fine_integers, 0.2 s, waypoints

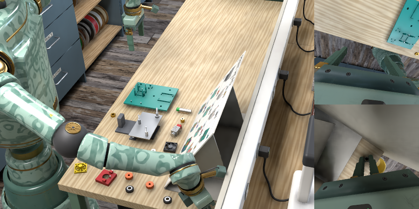R 641 -429 16, 30 14 -94, 42 -91 0, 15. L 432 317 151, 1 0 -100, -29 -96 0, 110. Base. Camera 563 -1274 1055, -3 79 -61, 100 -1 -6
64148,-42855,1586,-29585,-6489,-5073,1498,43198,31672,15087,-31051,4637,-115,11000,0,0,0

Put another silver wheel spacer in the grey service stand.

63788,-42801,2623,-29581,-6451,-5014,997,43188,31693,15104,-31052,4638,-117,11000,38,-10,10
